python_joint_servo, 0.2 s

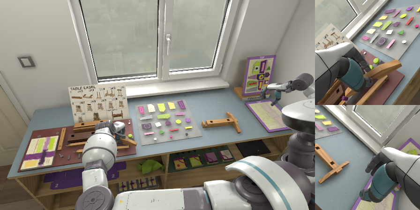R joints 11 67 26 118 66 -75 14, 577 -540 277, 0 0 -100, 100 5 0, 56, tips 21 20 153, 30 96 154, 6 97 154. L joints 92 71 -81 88 97 -41 -26, 753 480 142, 4 2 -100, -82 57 -2, 13, tips 21 -40 152, 29 -74 154, 5 -74 154. Torso joints 478. Base. Camera -36 579 1112, 68 -31 -67, -39 -92 2
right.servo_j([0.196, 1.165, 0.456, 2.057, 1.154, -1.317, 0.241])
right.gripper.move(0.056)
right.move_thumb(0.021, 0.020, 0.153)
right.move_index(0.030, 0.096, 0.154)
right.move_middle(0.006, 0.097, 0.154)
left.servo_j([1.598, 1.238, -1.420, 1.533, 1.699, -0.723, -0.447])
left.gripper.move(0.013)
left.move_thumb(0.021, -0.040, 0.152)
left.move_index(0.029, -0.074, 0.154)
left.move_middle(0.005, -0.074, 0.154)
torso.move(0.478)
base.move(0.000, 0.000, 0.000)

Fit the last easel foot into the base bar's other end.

right.servo_j([0.197, 1.165, 0.458, 2.057, 1.155, -1.318, 0.241])
right.gripper.move(0.057)
right.move_thumb(0.021, 0.019, 0.152)
left.servo_j([1.623, 1.211, -1.430, 1.609, 1.671, -0.743, -0.427])
left.gripper.move(0.000)
left.move_thumb(0.023, -0.071, 0.140)
left.move_index(0.029, -0.054, 0.145)
left.move_middle(0.006, -0.062, 0.149)
torso.move(0.477)
